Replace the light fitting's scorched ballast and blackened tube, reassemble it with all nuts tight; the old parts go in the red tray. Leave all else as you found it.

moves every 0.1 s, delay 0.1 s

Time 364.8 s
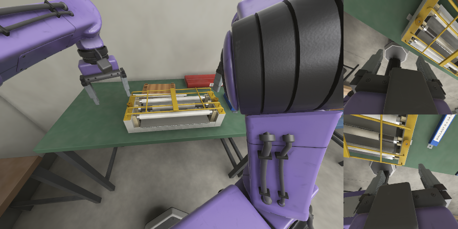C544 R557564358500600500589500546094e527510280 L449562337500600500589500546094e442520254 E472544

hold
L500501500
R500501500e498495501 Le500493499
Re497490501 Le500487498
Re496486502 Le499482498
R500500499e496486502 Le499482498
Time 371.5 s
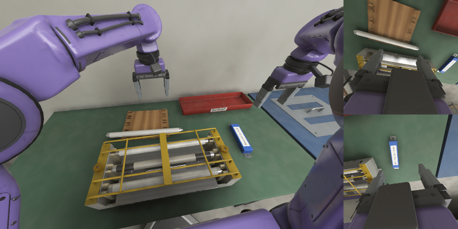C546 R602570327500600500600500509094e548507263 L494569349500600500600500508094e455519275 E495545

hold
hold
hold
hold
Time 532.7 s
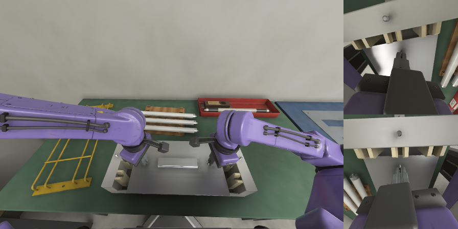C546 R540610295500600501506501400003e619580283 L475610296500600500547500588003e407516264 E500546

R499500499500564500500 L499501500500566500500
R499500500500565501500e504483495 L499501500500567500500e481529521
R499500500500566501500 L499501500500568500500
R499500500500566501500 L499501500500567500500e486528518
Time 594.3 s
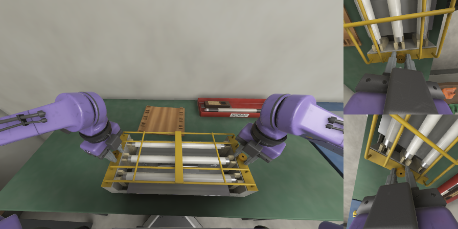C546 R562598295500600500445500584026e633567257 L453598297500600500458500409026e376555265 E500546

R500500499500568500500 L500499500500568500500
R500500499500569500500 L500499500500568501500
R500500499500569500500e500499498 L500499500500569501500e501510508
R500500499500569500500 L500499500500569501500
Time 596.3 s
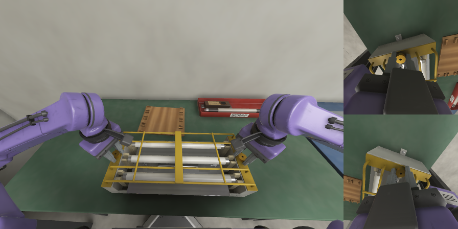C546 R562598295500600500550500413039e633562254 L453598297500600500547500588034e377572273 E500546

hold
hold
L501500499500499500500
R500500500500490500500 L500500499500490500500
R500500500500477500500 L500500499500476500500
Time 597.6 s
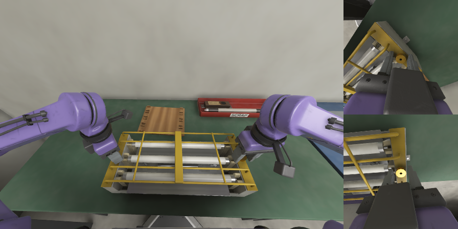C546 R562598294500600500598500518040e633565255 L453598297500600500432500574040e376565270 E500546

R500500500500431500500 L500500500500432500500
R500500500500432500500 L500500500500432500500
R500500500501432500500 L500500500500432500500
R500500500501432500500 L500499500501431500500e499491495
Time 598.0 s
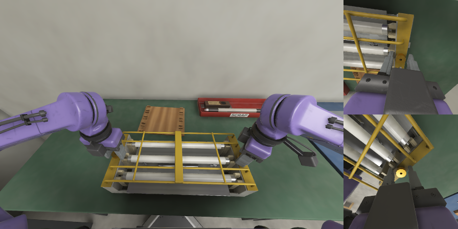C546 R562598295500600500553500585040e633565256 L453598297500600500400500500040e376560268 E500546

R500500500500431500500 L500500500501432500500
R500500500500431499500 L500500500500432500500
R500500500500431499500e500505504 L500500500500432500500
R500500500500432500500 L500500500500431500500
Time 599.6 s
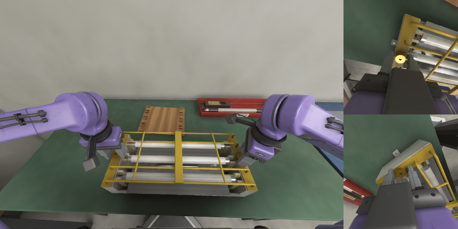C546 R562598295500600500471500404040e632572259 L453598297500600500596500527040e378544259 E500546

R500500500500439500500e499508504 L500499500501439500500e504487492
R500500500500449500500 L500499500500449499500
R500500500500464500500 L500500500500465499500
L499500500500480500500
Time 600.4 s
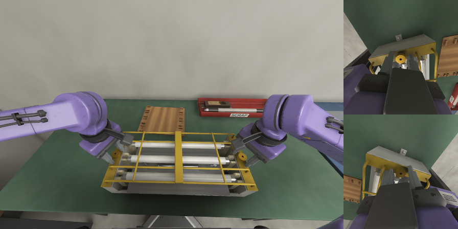C546 R562598295500600500550500413040e632575261 L453598297499600500546500589040e380539256 E500546

hold
hold
R500500500500500500460 L501500500500500500460
hold
hold
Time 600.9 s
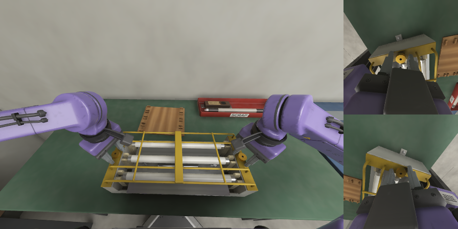C546 R562598295500600500550500414026e632575261 L453598297499600500546500589026e380539256 E500546

L500501500
R500500499500507500500 L500501500500508500500
R500500499500520500500 L500501500500521500500
R500500499500537500500 L500501500500538500500e496511507
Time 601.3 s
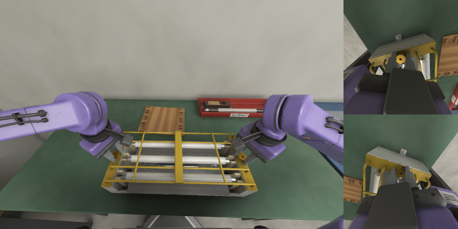C546 R562598295500600500543500410026e632575261 L453598297499600500554500584026e380539256 E500546

R500500499500553500500 L500501500500553500500
R500500499500563500500 L500501500499563500500
R500500499500567500500 L500501500499567500500e496516510
R500500500500569500500 L500501500499568500500
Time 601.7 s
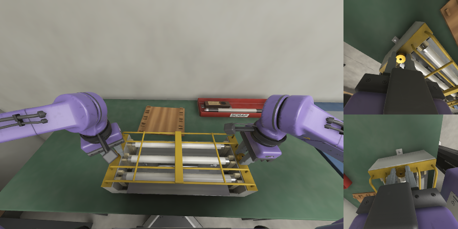C546 R562598295500600500486500401026e632573260 L453598297500600501592500540026e378543258 E500546

R500500500500569500500 L500501500499569500500
R500500500500569500500 L501501500500569500500e498514509
R500500500500569500500 L501501500500569501500
R500500500500569501500 L501501500500568501500
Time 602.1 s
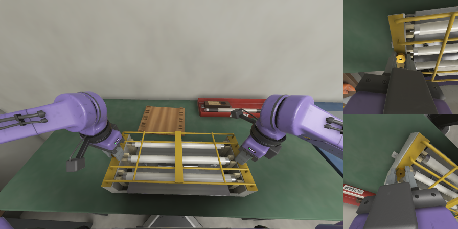C546 R562598295500600500418500443026e632570259 L453598297500600500592500460026e377548261 E500546

R500500500500569501500 L501501500500569501500
R500500500500568500500 L501501500500569500500e499513507
R500500500500568500500 L501501500500569500500
R500500500500568500500 L501501500500568500500
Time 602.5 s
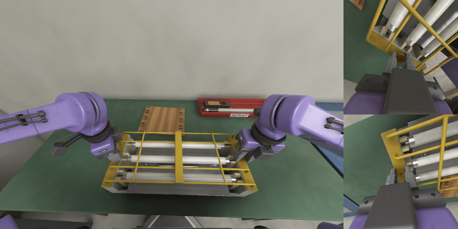C546 R562598295500600500402500522026e633568257 L453598297500600500532500405026e377552263 E500546

R500500500501569500500 L501501500500568500500
R500500500501569500500 L501501500500569501500e499511507
R500500500501569500500 L501501500500569501500
R500500500500568501500 L501501500500569501500
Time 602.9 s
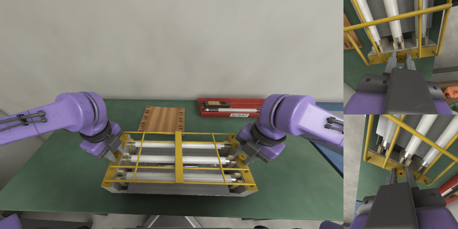C546 R562598295501600500450500587026e633566257 L453598297500600500452500412026e376555265 E500546

R500500500500568501500e501500498 L501501500499569500500
R500500500501569501500 L501501500499569500500e500513507
R500500500500569500500 L501501500499568500500
R500500499500569500500 L501501500500568500500
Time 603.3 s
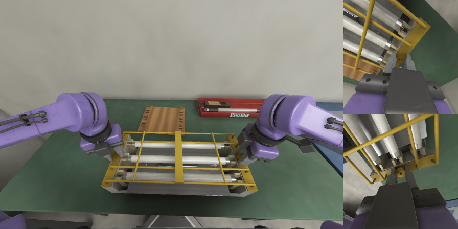C546 R562598295500600500530500595026e633566256 L453598297500600500403500476026e376559267 E500546

R500500499500568500500 L501501500500569500500
R500500499500568500500 L501501500500569500500e501513507
R500500499500568500500 L501501500500569500500
R500500499500569500500 L501501500500568500500
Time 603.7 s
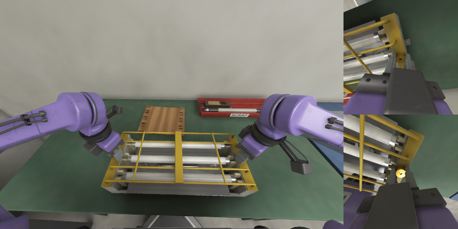C546 R562598295500600500590500543026e633564255 L453598297500600500416500555026e376563269 E500546

R500500499500569500500 L501501500500569500500
R500500499500569500500 L501501500500569500500e502514507
R500500499500568500500 L501501500500569500500
R500500499500563500500e500500500 L501501500500563500500
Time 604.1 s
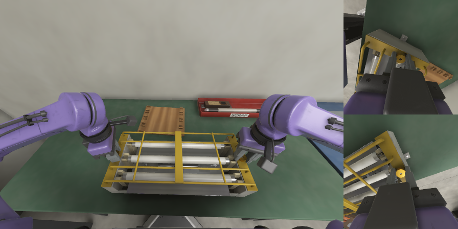C546 R562598295500600500588500453026e633563254 L453598297500600500494500600026e377568272 E500546

R500500499500555500500 L501501500500555500500
R500500499500540500500 L501501500500540500500
R500500499500522500500 L501501500500522500500
hold
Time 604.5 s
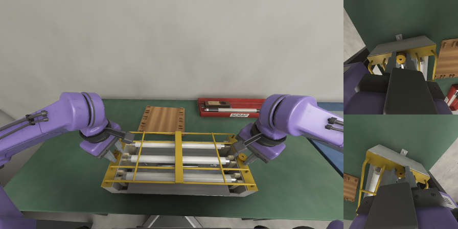C546 R562598295500600500554500416026e633563254 L453598297500600500544500590026e377571273 E500546

L501501500500502500500
hold
hold
R500500499500499500514 L501501500500500500515
hold
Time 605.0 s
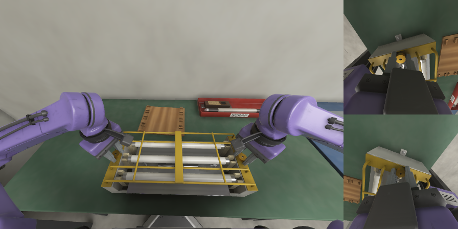C546 R562598295500600500550500414026e633562254 L453598297500600500548500588026e378571273 E500546

hold
R500500500
R500500500500493500500 L499500500500493500500
R500500500500481500500 L499500500500480500500
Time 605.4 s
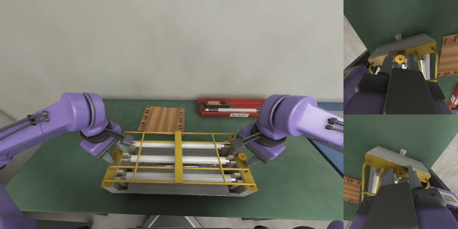C546 R562598295500600500551500414040e633562254 L453599297500600500548500588041e378572274 E500546

R500500500500465500500 L500500500500465500500e499495498
R500500500500451500500 L500500500500451500500
R500500500500442500500 L500500500500442500500
R500500500500438500500 L500500500500438500500
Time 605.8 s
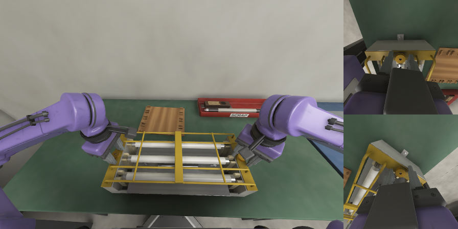C546 R562598295500600500577500436040e633563254 L453599297500600500514500599041e377570273 E500546

R500500500500436500500 L500499500501436500500
R500500500500436500500e500505503 L500499500501436500500e500489495
R500500500500436500500 L500499500500436500500
R500500500500436500500 L500500500500437500500
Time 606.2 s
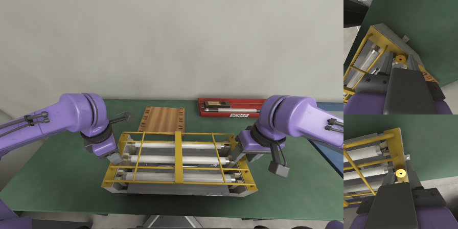C546 R562598295500600500600500507040e633564254 L453599297500600500442499582041e376565271 E500546

R500500500500436500500 L500500500500437500500
R500500500500436499500 L500500500501436500500e499491495
R500500500500436499500 L500500500501436500500
R500500500500436499500 L500500500501436500500
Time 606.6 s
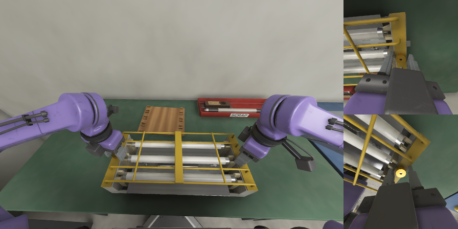C546 R562598295500600500567500575040e633565255 L453599297500600500402500519041e376561269 E500546

R500500500500436500500 L500500500500437499500
R500500500500436500500 L500499500500437500500
R500500500500436500500e500506503 L500499500500436500500e500492496
R500500500500436500500 L500500500500436500500
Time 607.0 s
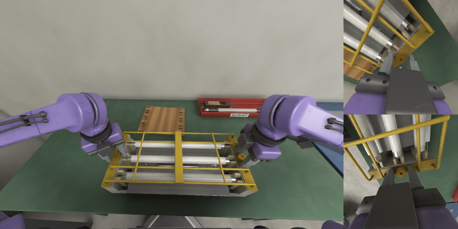C546 R562598295500600500486500599040e633566256 L453598297500600500422500437041e376557266 E500546

R500500500500436500500 L500500500500436500500
R500500500500436500500 L500500500500437500500
R500500500500436500500 L500500499500441500500e500492496
R500500500500436500500 L500500500501449500500
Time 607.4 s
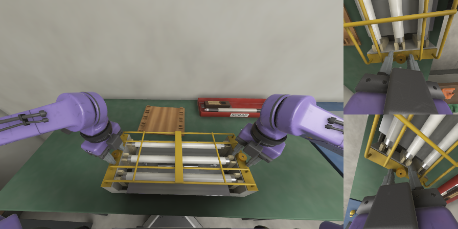C546 R562598295500600500427500568040e633567256 L453598297500600500479500402041e376554265 E500546

R500500500500436500500e500506503 L500500500500463500500
R500500500500436500500 L500500500500480500500
R500500500500441500500
R500500500500449500500
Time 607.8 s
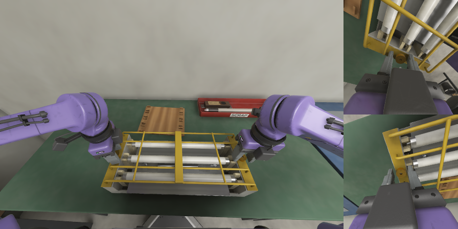C546 R562598295500600500400500498040e632569257 L453599297500600500528500404041e377553264 E500546

R500500500500464500500
R500500500500480500500
L500500500500500500500
hold
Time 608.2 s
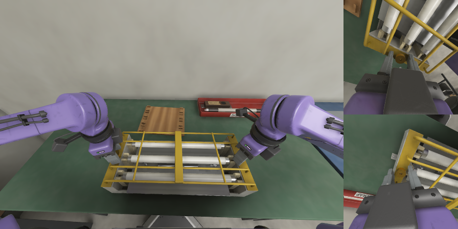C546 R562598295500600500413500451040e632569258 L453598297500600500529500404041e377553264 E500546

hold
R500500500500500500460 L500500500500500500460
L499500500
hold
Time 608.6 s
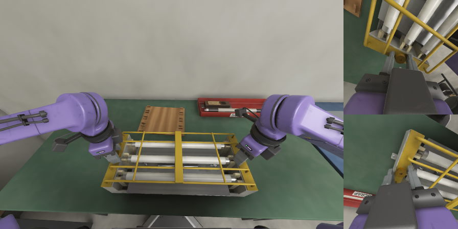C546 R562598295500600500414500449034e632569258 L453599297500600500529500404026e377553264 E500546

R500499499
R500499499500502500500 L499500499500502500500
R500499499500513500500 L499500499500513500500
R500499499500526500500 L499500499500528500500
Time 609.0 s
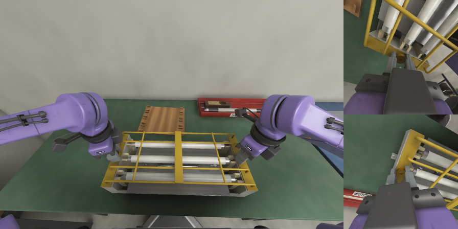C546 R562598294500600500412500453026e632569258 L453598297500600500525500403026e376553264 E500546

R500499499500542500500 L499500499500544500500
R500500499500554500500 L499500500500556500500
R500500500500561500500 L499500500500563500500e499511505
R500499500500563500500 L499500500500566500500
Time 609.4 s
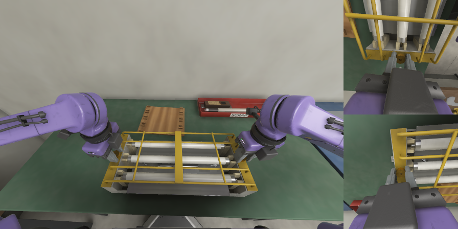C546 R562598295500600500400500499026e632568257 L453599297500600500476500403026e376554265 E500546

R500500500500564500500 L499500500500567501500
R500500499500564500500e500499499 L499500500500567501500e500511506
R500499499500564500500 L499500500500567501500
R500499499500563500500 L499500500500566501500
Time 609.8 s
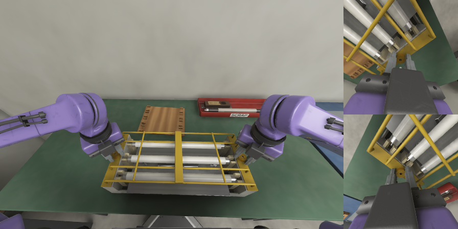C546 R562598295500600500427500569026e633567256 L453599297500600500413500450026e376558266 E500546

R500499499500563500500 L499500501500566501500
R500499499500563500500 L500500501500566501500e501510507
R500499499500563500500 L500500501500566501500
R500499499500563500500 L500500501500566501500
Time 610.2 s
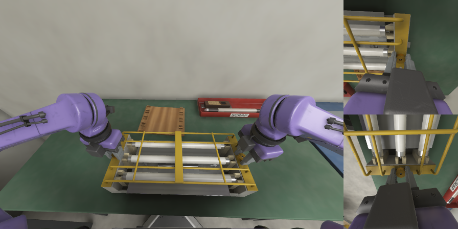C546 R562598295500600500495500600026e633566256 L453599297500600500404500527026e376561268 E500546

R500499499500563500500 L500500500500566500500e501513506
R500499499500563500500 L500500500500566500500
R500499499500563500500e500498499 L500500500500566500500
R500499499500563500500 L500500500500565500500
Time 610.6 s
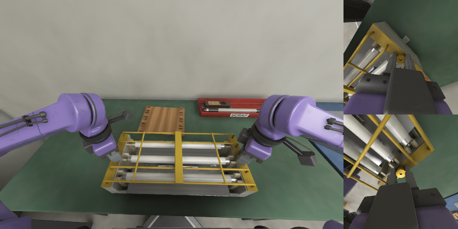C546 R562598295500600500572500569026e633564255 L453599297500600500460500592024e376566270 E500546

R500499499500563500500 L500500500500558500500
R500499499500564500500 L500500500500548500500
R500499499500564500500 L500500500500531500500
R500499499500563500500e500500500 L500500500500517501500
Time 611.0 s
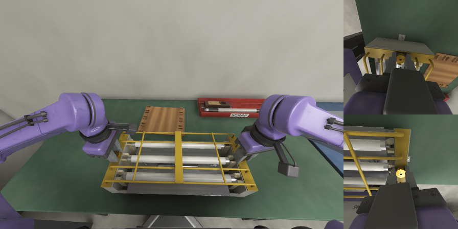C546 R562598295500600500600500510026e633564255 L453599297500600500513500599026e377569272 E500546

R500499499500563500500
R500499499500563500500
R500500500500556500500
R500500500500545500500
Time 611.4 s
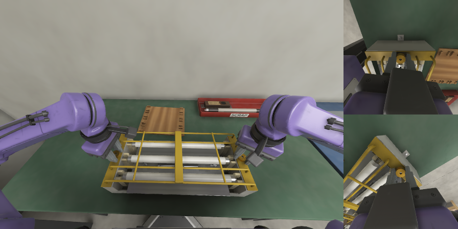C546 R562598295500600500579500439025e633563255 L453599297499600500522500598026e377569272 E500546

R501500500500528500500
R501500500500515500500
hold
hold
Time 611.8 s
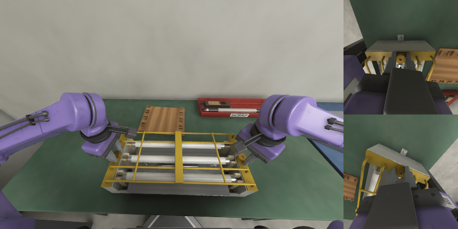C546 R562598295500600500557500418024e633562254 L453599297499600500522500598026e377569273 E500546

hold
L500500500500500500514
hold
hold
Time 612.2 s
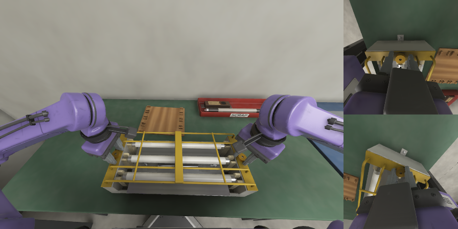C546 R562598295500600500557500418024e633562254 L453599297499600500522500598040e377569272 E500546

hold
L501500499500497500500
L501500499500479500500e499499499
L500499500501458500500
L500499500501442500500
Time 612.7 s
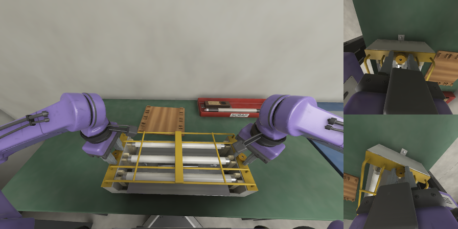C546 R562598295500600500556500417024e633562254 L453599297499600500509500600040e377569272 E500546

L500499500501440500500
L501500500500457499500
L501500500500478499500
L500500500500493500500
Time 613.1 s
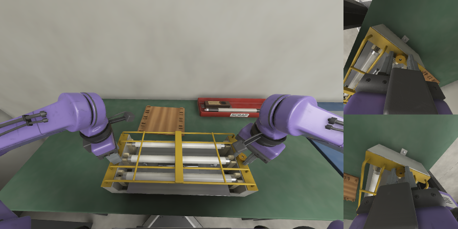C546 R562598295500600500556500417024e633562254 L453598297500600500450500586040e377565270 E500546

hold
hold
L502499500500500500460
L502499499500503500500
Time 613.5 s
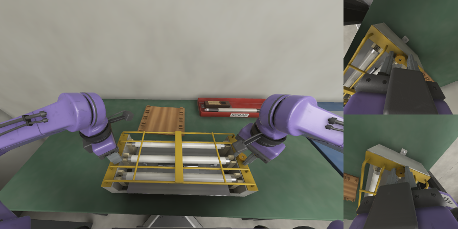C546 R562598295500600500556500417024e633562254 L453598297500600500447500585034e377565270 E500546

L502499499500515500500e502504504
L501499500500527500500
L501499500500526500500
hold
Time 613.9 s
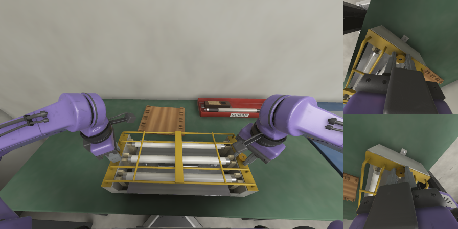C546 R562598294500600500556500417024e633562254 L453598297500600500466500594026e377566271 E500546

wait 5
L501499500
hold
hold
L501499500500516500500
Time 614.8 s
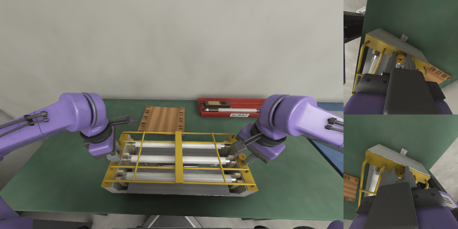C546 R562598295500600500556500417024e633562254 L453598297500600500471500596026e377567271 E500546

L501499500500528500500
L501499499500527500500
hold
hold
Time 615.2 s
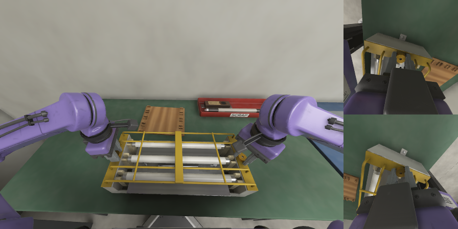C546 R562598295500600500556500417024e633562254 L453598297500600500494500600025e377568272 E500546

hold
hold
R501500500500501500513 L501499500500501500513
hold
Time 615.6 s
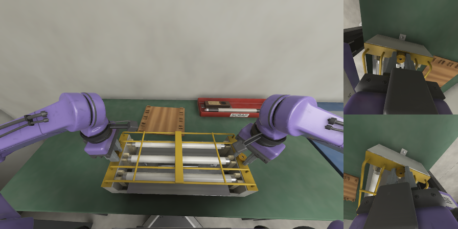C546 R562598294500600500556500417024e633562254 L453598297500600500497500600024e377568272 E500546

hold
L500500500
hold
hold
R500496500 L500496500
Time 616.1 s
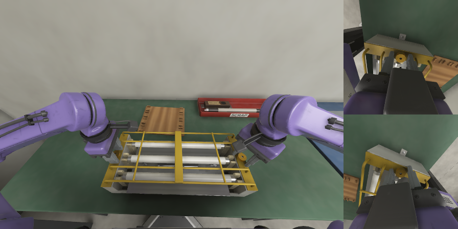C546 R562598295500600500555500417037e633562254 L453598297500600500498500600037e377568272 E500546

R500490500 L500490500
R500477500 L500477500
R500462500 L500462500e505481504
R500449500 L500449499e508474505
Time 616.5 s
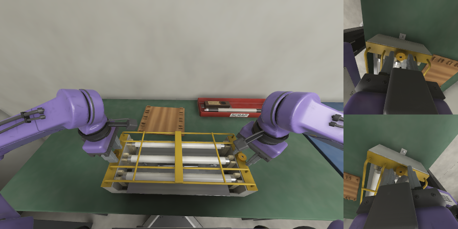C546 R562595295500600500555500417037e632561254 L453595297500600500498500600037e377566272 E500546

R499444499e490467501 L500443499
R499449499500499500533e490468498 L500449499500500500533
R500461499e492474496 L500461500
R500476500 L500476500
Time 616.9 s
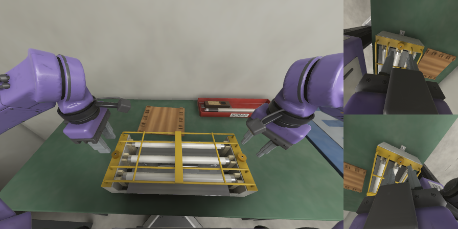C546 R561577295500600500556500417042e629552255 L453577297500600501498499600037e380556273 E500546

hold
hold
hold
hold
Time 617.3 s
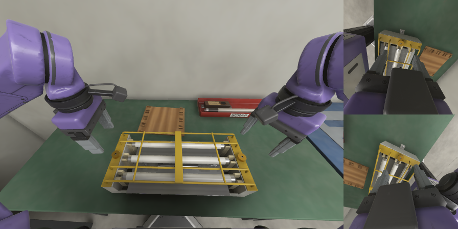C546 R562571295500600500556500417070e628548254 L453571297500600500498500600070e381553273 E500546

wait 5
L499501500
hold
hold
hold
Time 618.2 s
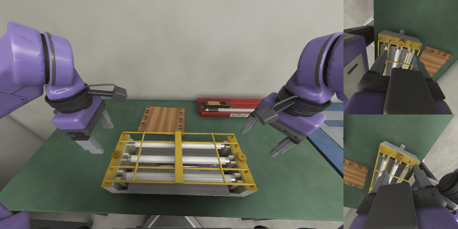C546 R562571295500600500556500417070e628548254 L453572297500600500498500600070e381553273 E500546

hold
hold
hold
hold
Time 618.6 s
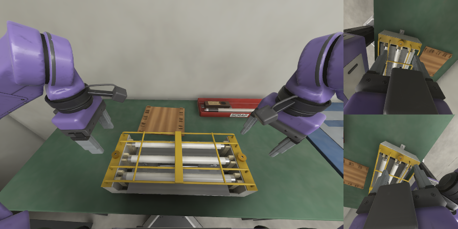C546 R562571295500600500556500417070e628548254 L453572297500600500498500600070e381553273 E500546

hold
hold
